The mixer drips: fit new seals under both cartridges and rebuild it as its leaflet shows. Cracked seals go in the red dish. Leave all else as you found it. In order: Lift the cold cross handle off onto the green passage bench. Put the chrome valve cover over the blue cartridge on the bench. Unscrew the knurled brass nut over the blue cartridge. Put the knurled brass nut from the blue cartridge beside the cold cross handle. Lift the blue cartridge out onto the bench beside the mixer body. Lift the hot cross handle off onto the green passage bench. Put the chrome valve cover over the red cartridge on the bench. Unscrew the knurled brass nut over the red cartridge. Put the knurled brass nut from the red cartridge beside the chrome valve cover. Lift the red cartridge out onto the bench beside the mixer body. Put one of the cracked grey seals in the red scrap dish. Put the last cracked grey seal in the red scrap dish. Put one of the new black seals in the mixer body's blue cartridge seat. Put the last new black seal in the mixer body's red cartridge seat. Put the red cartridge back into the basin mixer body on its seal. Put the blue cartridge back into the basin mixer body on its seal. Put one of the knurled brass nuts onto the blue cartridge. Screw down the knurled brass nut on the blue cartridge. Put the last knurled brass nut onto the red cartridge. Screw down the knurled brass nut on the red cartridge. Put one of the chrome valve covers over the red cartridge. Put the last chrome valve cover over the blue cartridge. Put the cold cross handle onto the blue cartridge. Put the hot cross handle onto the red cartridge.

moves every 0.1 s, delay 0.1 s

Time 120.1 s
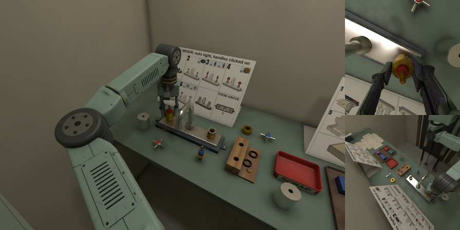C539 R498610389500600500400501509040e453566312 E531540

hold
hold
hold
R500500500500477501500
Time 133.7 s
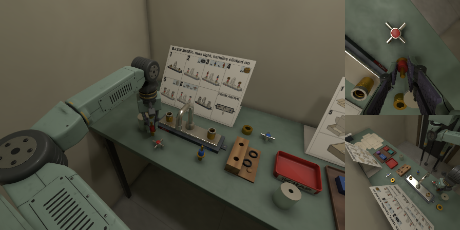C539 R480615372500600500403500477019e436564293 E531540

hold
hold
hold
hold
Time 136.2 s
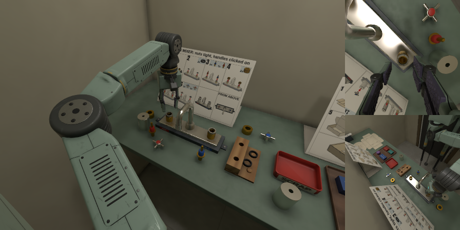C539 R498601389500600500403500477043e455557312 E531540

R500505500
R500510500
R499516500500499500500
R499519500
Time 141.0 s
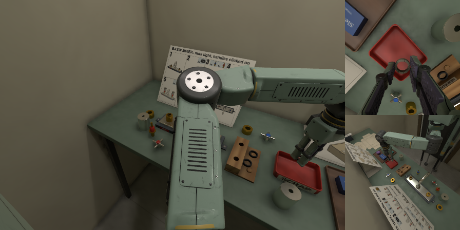C539 R607607326500600500403500476030e515549328 E531540

R514505492
R506502496
hold
R500500500
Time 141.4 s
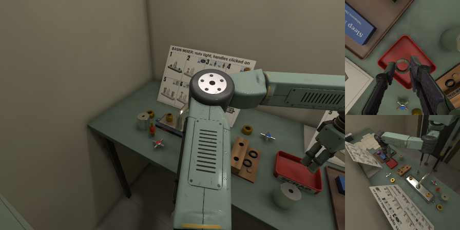C539 R612609323500600500403500476030e522551328 E531540

hold
R500501500
R500504502
R500508505
R500515504
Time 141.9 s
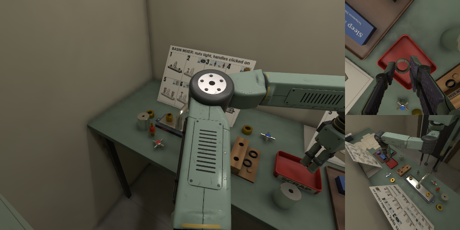C539 R612609323500600500403500476030e522551328 E531540

R500521502
R500526500
R500526499
R500522500
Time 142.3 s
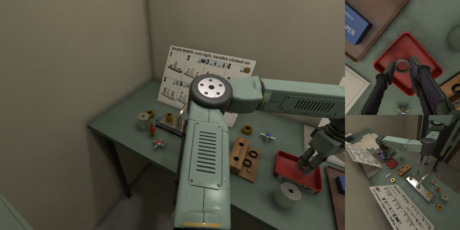C539 R613617324500600500403500476030e522555329 E531540

R500514500500500500515
R500506500500500500509
R500502500
hold
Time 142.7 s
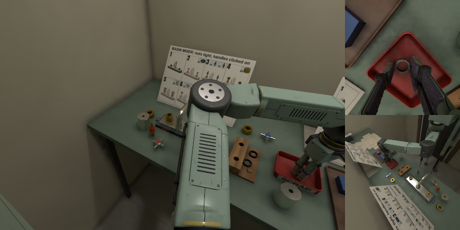C539 R613624324500600500403500476035e522558330 E531540

hold
hold
R500495500
R500488500
R500479500
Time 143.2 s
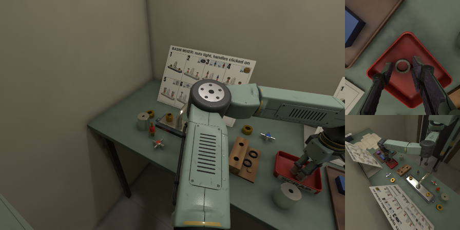C539 R613623324500600500403500476039e522558330 E531540

R498474501500500500504
R490475505
R480480511
R468485518
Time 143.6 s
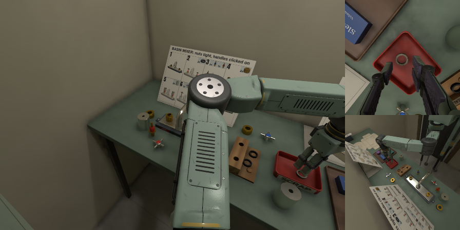C539 R611614325500600500403500476042e520553329 E531540

R458490523
R453493525
R452494525
R453494526
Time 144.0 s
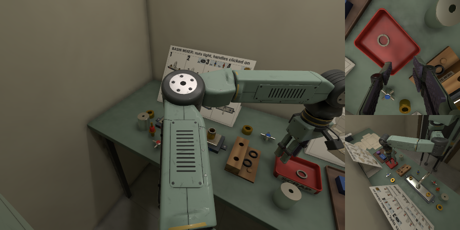C539 R595609334501600500403501476043e505552329 E531540

R452494526
R451493526
R452493525
R452493526
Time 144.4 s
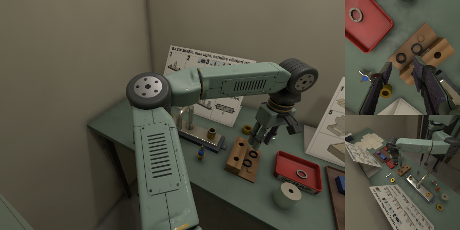C539 R575606344501600500403501476043e487552326 E531540

R453494526
R453494526
R455494524
R462495520e480498489
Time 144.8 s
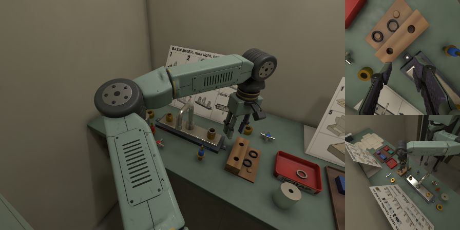C539 R555604355501600500403501476043e472553321 E531540

R470496517
R480497511
R486498508
R493499504
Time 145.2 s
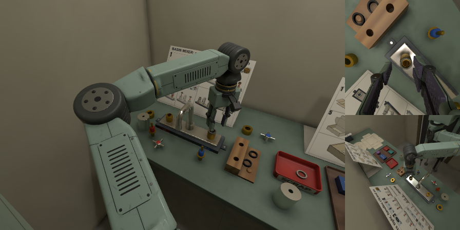C539 R542602362501600500403501476043e465553317 E531540

hold
hold
R500505500
R500510500
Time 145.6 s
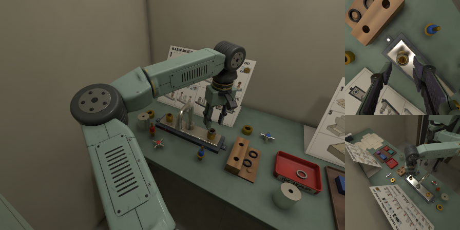C539 R540602364500600500403500476043e464553316 E531540

R500516500
R501519500
R500516500
R500511500
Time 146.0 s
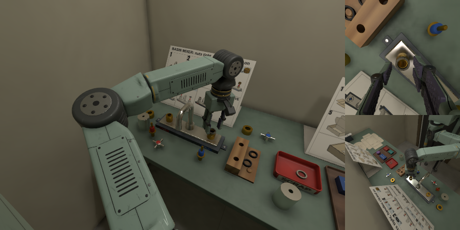C539 R540608364500600500403500476043e463556317 E531540

R500505499
hold
R500500500
R500500500500501500477
hold
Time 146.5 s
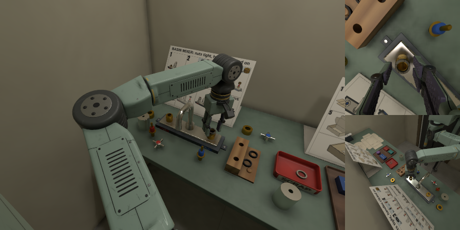C539 R540610363500600500403500476043e463558317 E531540

R500500500
hold
hold
hold
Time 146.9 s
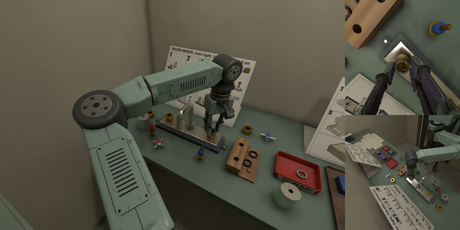C539 R540610363500600500403500477030e463558317 E531540

hold
hold
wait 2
R500494500
R501488500500499500500
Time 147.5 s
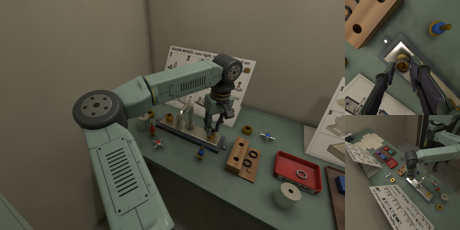C539 R540610363500600500403500477030e463558317 E531540

R507484496500497500500
R516484492500496500500
R528491485500493501500
R539498479500491501500
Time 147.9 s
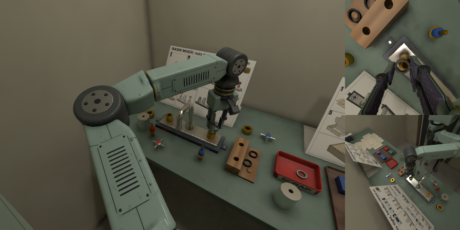C539 R544605362500600500404500473030e465554318 E531540

R547504475500489500500
R550505474500488499500
R551505473500488499500
R550505473500489499500
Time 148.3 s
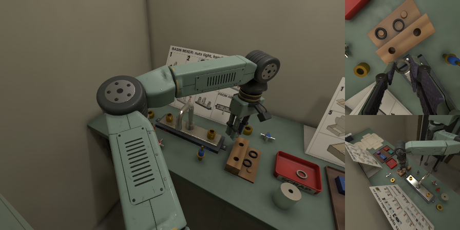C539 R562605352500600500409500459030e477551322 E531540

R551505473500489499500
R551505473500488500500
R550505474500488500500
R546505475500489499500e541508508
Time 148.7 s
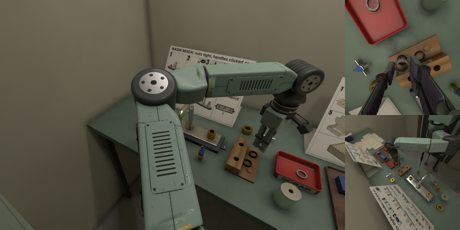C539 R583607341499600500417499444030e494549327 E531540

R540504478500491499500e536512507
R532503483500493499500
R524502488500494499500
R515501492
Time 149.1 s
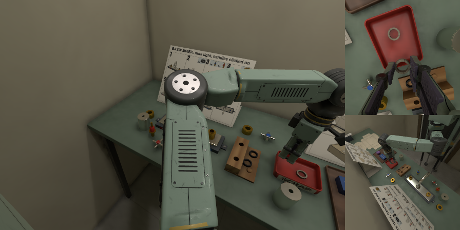C539 R600609332500600500425500434030e510551329 E531540

R507501496500498500500
hold
R500500500500500500500
hold
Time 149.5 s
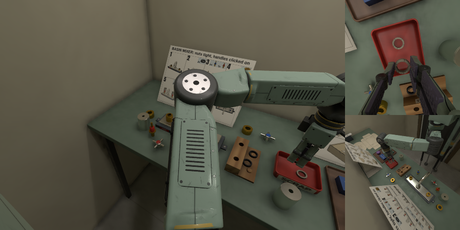C539 R604609329500600500428500431030e514551329 E531540

R500501500
R501505500
R501510500
R500518500
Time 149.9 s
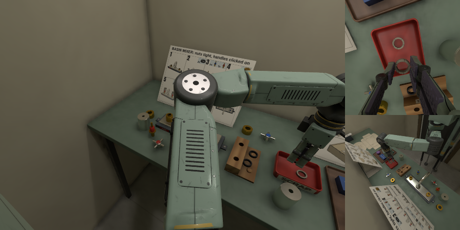C539 R604610330500600500428500431030e514552329 E531540

R500524500
R500526500
R500523500
R500517500
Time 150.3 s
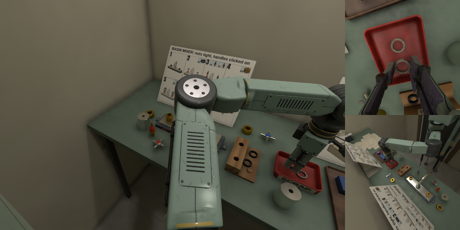C539 R604619330500600500428500431030e514556330 E531540

R500511500500500500514
R500505500500500500509
hold
hold
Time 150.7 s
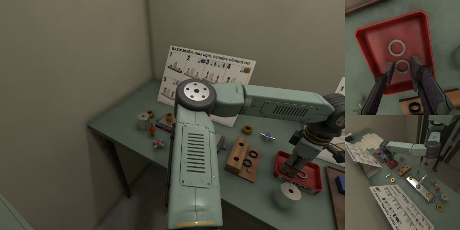C539 R604624329500600500428500431036e514558331 E531540

hold
hold
R500496500
R500490500
R500482500
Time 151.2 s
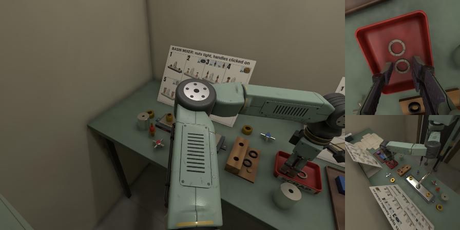C539 R604623329500600500428500431039e514558331 E531540

R499476501
R494476504500498500500
R487481508500495500500
R476489515500493500500
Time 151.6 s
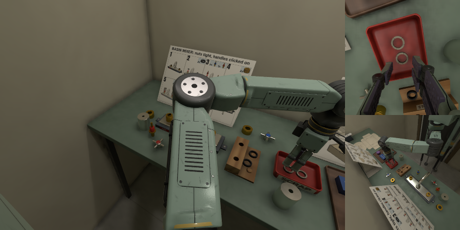C539 R603614331500600500429500430039e513554330 E531540

R468495521500491500500
R464500523500490500500
R465501523500491500500
R469502520500492500500
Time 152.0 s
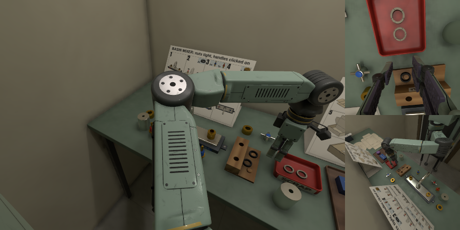C539 R589612339500600500439500421039e501552329 E531540

R474501517500493501500
R482501512500495501500
R488500508500497500500
R494500503
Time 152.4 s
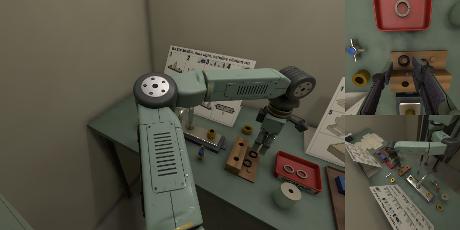C539 R580612345500600500446500416039e492552327 E531540

R498500501
hold
hold
R499503499
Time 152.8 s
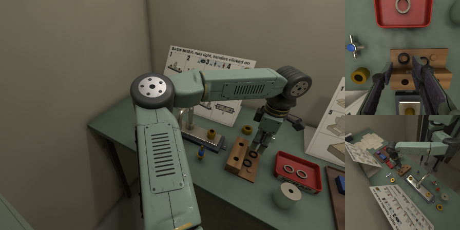C539 R579612346500600500446500416039e490552327 E531540

R499507498
R499512498
R500515499
R500518499
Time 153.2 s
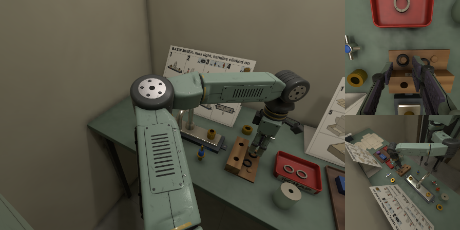C539 R579616345500600500446500416039e490554327 E531540

R500518500
R500515500
R500509500
R500505500
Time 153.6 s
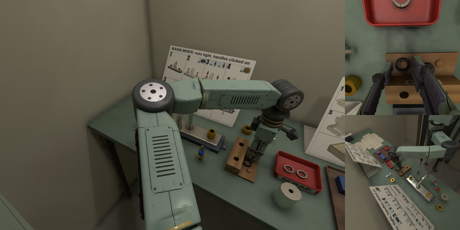C539 R579623345500600500446500416039e490557328 E531540

hold
hold
R500500500500500500481
hold
hold
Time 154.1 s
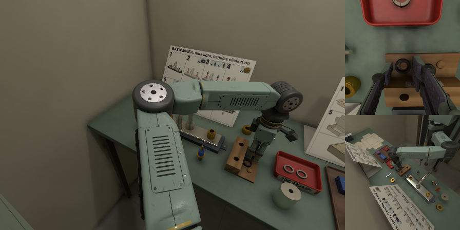C539 R579623345500600500446500416039e490557328 E531540

hold
hold
hold
hold
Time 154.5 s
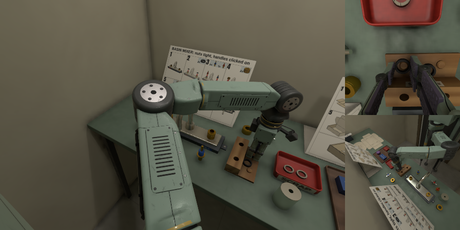C539 R579623345500600500446500416030e490557328 E531540

hold
R500495500
R500488500
R500480500
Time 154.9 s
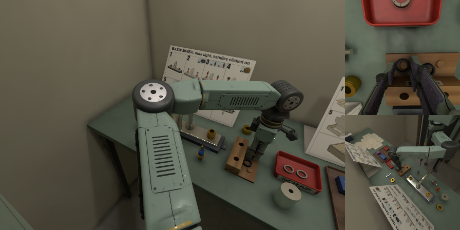C539 R579622345500600500446500416030e490557328 E531540

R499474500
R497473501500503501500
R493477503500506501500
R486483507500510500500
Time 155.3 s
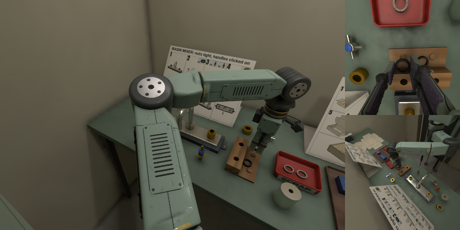C539 R578612346500600500444500417030e489553327 E531540

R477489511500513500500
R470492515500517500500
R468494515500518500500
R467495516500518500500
